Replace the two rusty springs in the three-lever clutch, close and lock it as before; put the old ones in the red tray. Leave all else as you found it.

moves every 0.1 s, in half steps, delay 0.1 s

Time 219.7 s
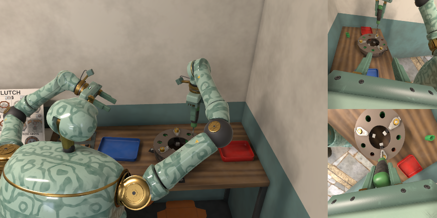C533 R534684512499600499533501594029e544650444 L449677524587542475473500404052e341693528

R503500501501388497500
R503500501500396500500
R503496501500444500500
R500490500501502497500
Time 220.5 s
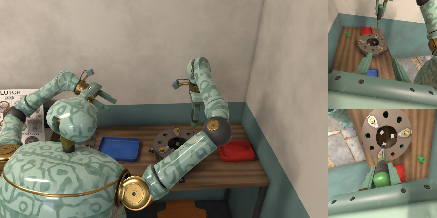C533 R535683512499600499504501600029e543648444 L449677524587542475473500404052e341693528

R496498499500608500500
R496498499500608500500
R497500499500608500500
R498500501500608500500e507516508
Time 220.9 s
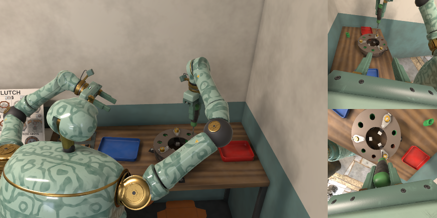C533 R534683512499600499573501568029e544649445 L449677524587542475473500404052e341693528

R496498501500608500500
R496498501501610502500
R498498501500608500500
R498500501500608500500
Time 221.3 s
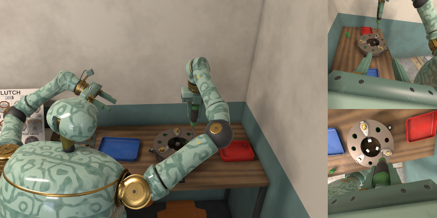C533 R534683513499600499599501487029e546653447 L449677524587542475473500404052e341693528

R499500503500608500500
R501498502500608500500
R501498502500608500500
R501500502500602500500
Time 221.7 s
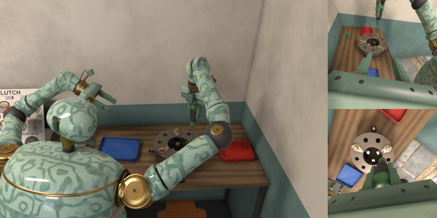C533 R534683513499600499568500427029e546655448 L449677524587542475473500404052e341693528

R500502500500566500500
R499502498
R502502493
R503500491500500500500
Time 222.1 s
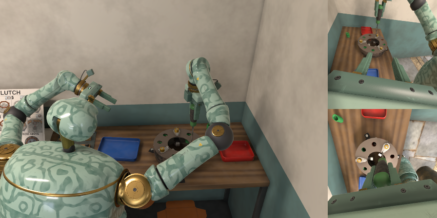C533 R534683514499600499535500407029e547656449 L449677524587542475473500404052e341693528

R505500490
R504500492498500501500
R499502498
R495504504
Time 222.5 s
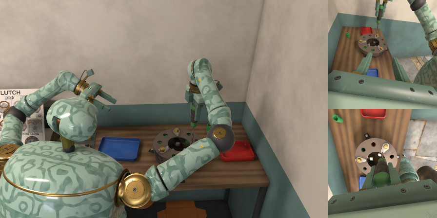C533 R535683513498600501535501406029e548657447 L449677524587542475473500404052e341693528

R495504504
hold
hold
R499502498501454502500
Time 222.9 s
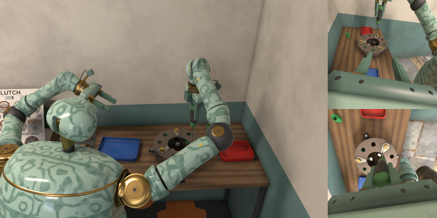C533 R534684513499600499535499406029e547657448 L449677524587542475473500404052e341693528

R499502498500410500500
R499502498500390500500
R499502498500386500500
R501502497500386500500
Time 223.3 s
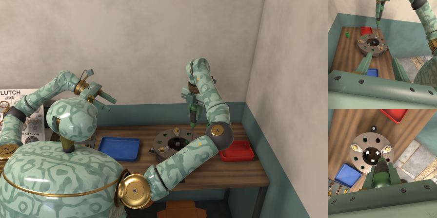C533 R534684513499600499582500443029e546655447 L449677524587542475473500404052e341693528

R501502497500386500500
R501502497500386500500
R501502497499386498500
R501502497499386498500
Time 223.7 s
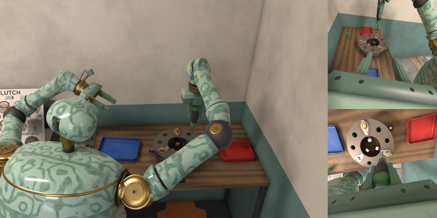C533 R534684513499600499598502521029e546652446 L449677524587542475473500404052e341693528

R502502499499386498500
R502502499500386500500
R502502499500386500500
R502502499502386499500
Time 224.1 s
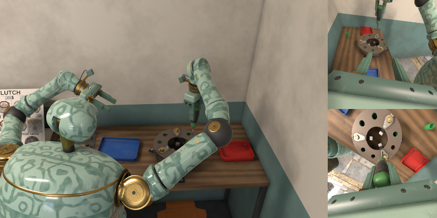C533 R534684513499600499552502585029e545650445 L449677524587542475473500404052e341693528

R502502499502386499500
R503502501499386498500
R503502501499394498500
R503502501502430499500
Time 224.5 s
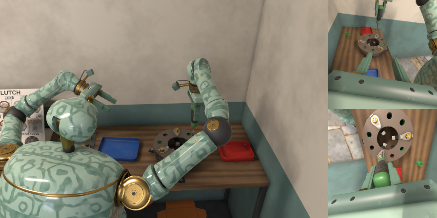C533 R534684513499600499474501597029e544648444 L449677524587542475473500404052e341693528

R502502499502472499500
hold
hold
R500500500499508498500
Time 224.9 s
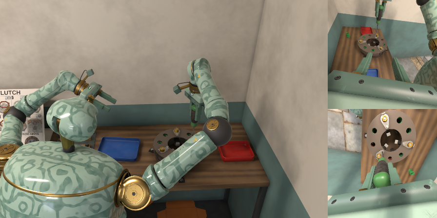C533 R535684513499600499455500589029e543648444 L449677524587542475473500404052e341693528

R500496500500514500500
R492486501500518500500
R479474501501522502500
R449476504501540508500
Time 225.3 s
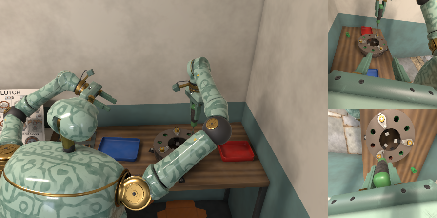C533 R533681513499600499466501594029e542646445 L449677524587542475473500404052e341693528

R425486508501562515500
R413492510499572515500
R409492511499574515500
R408492509497574516500
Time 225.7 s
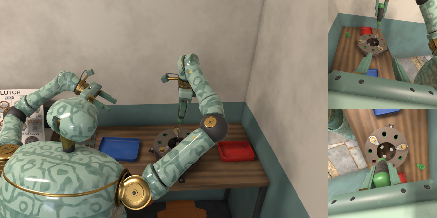C533 R519679515490600500507500600029e541647448 L449677524587542475473500404052e341693528

R409492511495574518500
R409492511494574519500
R409492511491574518500e491518537
R408492509489574518500e489518537
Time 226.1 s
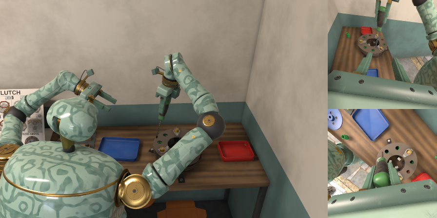C533 R500678517481598504557508582029e540649453 L449677524587542475473500404052e341693528

R411492510488574521500e486512534
R411490510486572521500e481508533
R411490510483572520500
R408492509482570521500
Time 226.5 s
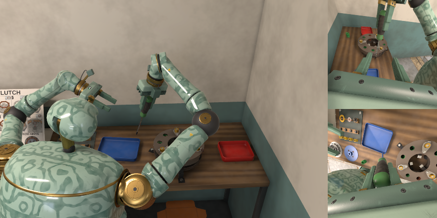C533 R481676519471595507588524540029e536651461 L449677524587542475473500404052e341694528

R408490509480570521500 L494496500
R409490511480570523500 L466482511
R415490511482566521500 L443470519
R445494505488542514500 L477486507
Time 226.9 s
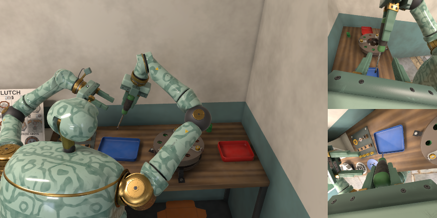C533 R463675522462592510591540489029e531653469 L445675526587542475473500404052e340693527

L530512490
R502500499499502503500 L544518486
L519508494
hold
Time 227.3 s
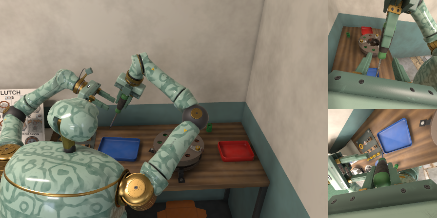C533 R459674522459590511587543476029e528653471 L448676525587542475472500404052e340693527

hold
hold
hold
R501498497
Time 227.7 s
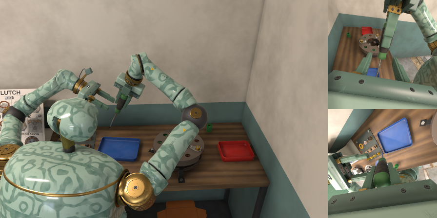C533 R458674522459591511587542476029e528653471 L447676525587542475473500404052e340693527

R501498497
hold
R502500499500502500500
hold
hold
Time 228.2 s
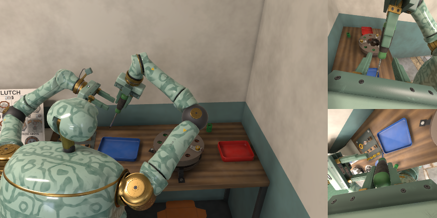C533 R458674522459591511587542475029e529653471 L447676525587542475473500404052e340693527

B501498496
B503492486
R501498497 B505483470
B508474454
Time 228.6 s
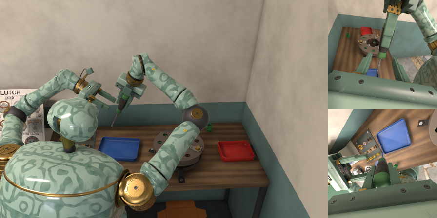C533 R461674522460591512587542474029e531653469 L450676525587542474471500404052e344693529

B510466441
B511461433
B512459428
B512459427
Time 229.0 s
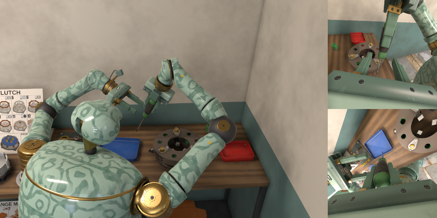C533 R493674513462591518581542460029e553653450 L482676518582542460456500410052e378693538

B511460430
B510464438
B509470448
B507479462
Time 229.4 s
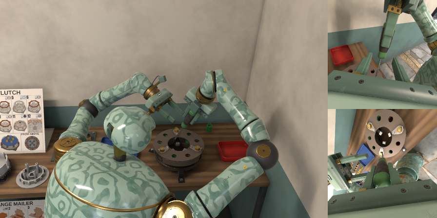C533 R534674492467590527571543443029e580654415 L525676499571542443438500422052e430693542

B504488478
hold
hold
hold
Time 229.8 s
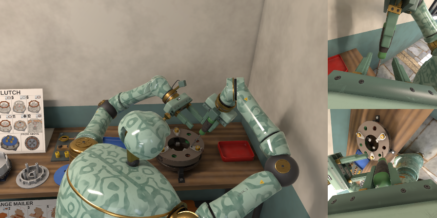C533 R543674485468590528567543440029e583654408 L534676493567542440433500426052e439693542

hold
hold
hold
hold
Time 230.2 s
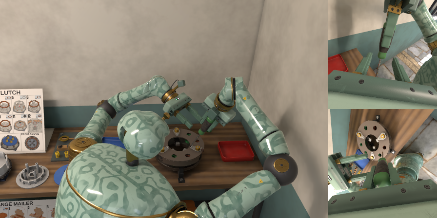C533 R542674486468591528567542440029e583653409 L534676493568542440433500425052e438693542

L513504487502500499500
L524508475
L529512472502500499500
L525512475
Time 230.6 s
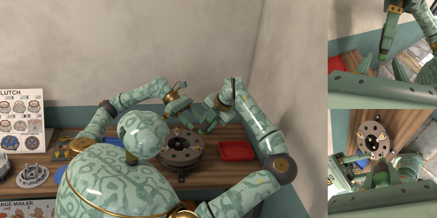C533 R542674486468591528568542440029e583653409 L536677491568542440433501425052e441693541

L524514477
L522514478
L514508485
hold
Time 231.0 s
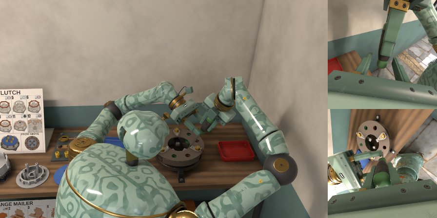C533 R542674486468591528568542440029e583653409 L542680486568543440433501426052e446694540

hold
L497498499500500500460
L499500498500500500460
L499500498500500500465
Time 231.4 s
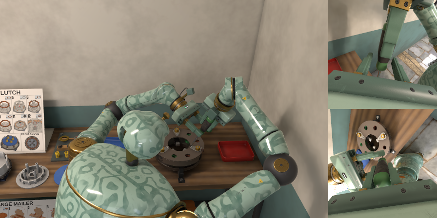C533 R542674486468591528568542440029e583653409 L542680485568543440433501425027e447694540

hold
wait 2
R499498498500500500526
hold
hold
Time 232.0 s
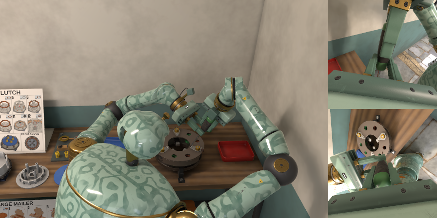C533 R542674486469591528568542440031e583653409 L542680485568542440433501425027e447694540

hold
R504480492
R517446482
R531424473499500498500 L493504517511508496500
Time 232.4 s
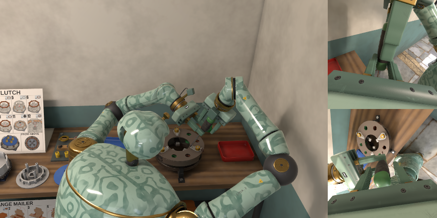C533 R543673485469591528568542440055e583653408 L542681485568543440433501425027e447694540

R542428467497500497500 L482518548534522493500
R558468471491500492500 L476528573549532490500
R574526476486500483500 L474532582553536489500
R586568478482500478500 L475532584553536489500
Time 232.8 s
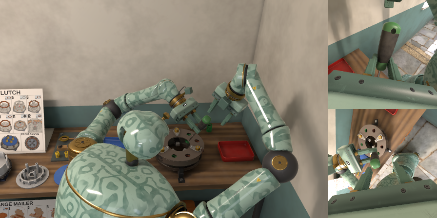C533 R554661479472593525569537438055e580646403 L539685496561554441423522441027e443690541

R587580478481500479500 L475532584555536488500
R587578478481502479500 L475530584555536488500
R587578478481502479500 L473530585552538491500
R587578478480500477500 L473530585549544495500
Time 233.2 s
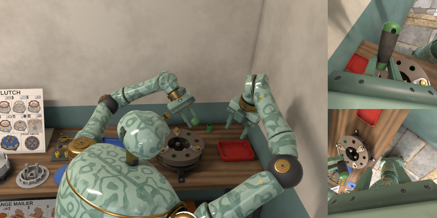C533 R570676475485598513573520435055e583648401 L534691512552568449415543471027e440685541

R587578478482500476500 L473530585543548496500
R568560482486500482500 L472530583542552499500
R533530491 L472528583540554500500
L473528585540554500500
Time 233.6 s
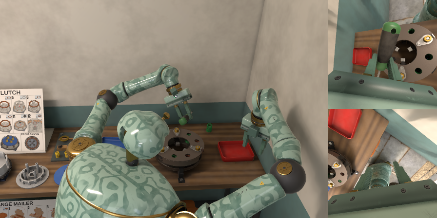C533 R587692471499600501575501433055e585652400 L528698529539582457414549515027e440679541

L473530585540552500500
L474534582542552501500
L477538577542554501500
L476546569537556503500
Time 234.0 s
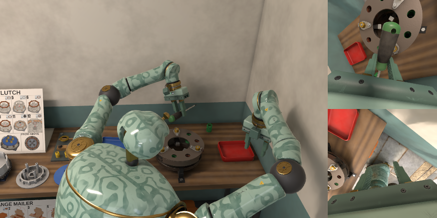C533 R588693471500600500575500433055e585652400 L523704547524592470429538559027e444672539

L477556558532558508500
L480566549527558512500
R499498498 L483572539526558515500
L483578533524560515500
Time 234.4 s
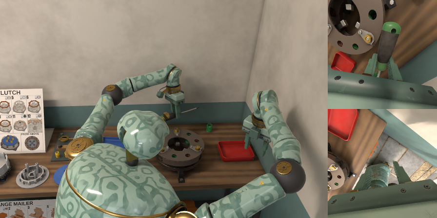C533 R588693471500600500575500433055e585652400 L518716560510598484459518589027e447672538

L483582531524560515500
L487564523518548511500
L492530509
L498504501503506501500
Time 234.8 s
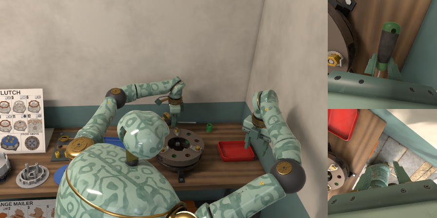C533 R588693471500600500575500433055e585652400 L515732566496600499497501600027e450676538

hold
hold
hold
hold
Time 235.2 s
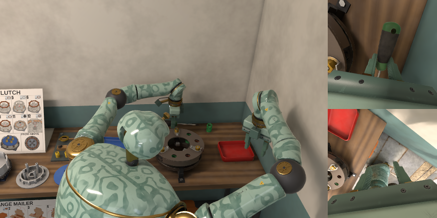C533 R588693471500600500575500433055e585652400 L514733566495600500500500600027e450676538

R497498499
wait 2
L496522499
L494548500
R498500501 L494562500500498500500
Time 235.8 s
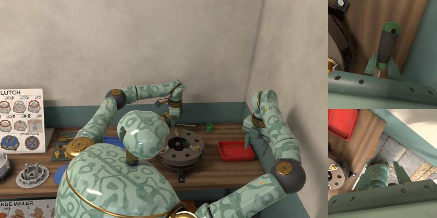C533 R588693471500600500575500433055e585652400 L514738566495600500499500600027e450679539

L494556500
L496534499
L497512499
hold
